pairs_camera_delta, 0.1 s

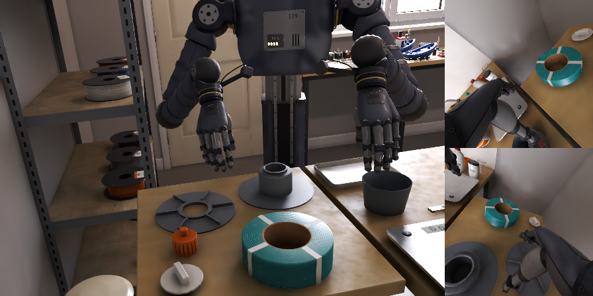R 19 17 961, 30 90 32, -12 37 -92, 96, tips 15 -12 123, 21 106 124, 4 106 125, -13 107 122, -28 104 102. L 300 14 826, 6 93 37, 12 -37 92, 96, tips 15 12 123, 21 -106 124, 4 -106 125, -13 -107 122, -28 -104 102. Base. Camera 502, -6 -93 -37

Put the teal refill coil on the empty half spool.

R: position x=+0 y=+1 z=+0 | L: position x=+0 y=+1 z=+0 index index_x=-1 index_y=+0 index_z=+0 middle middle_x=+0 middle_y=+10 middle_z=+0 ring ring_x=+0 ring_y=+5 ring_z=+1 little little_x=+0 little_y=+1 little_z=+0 | base forward=+0 left=+0 turn_left=+0.0
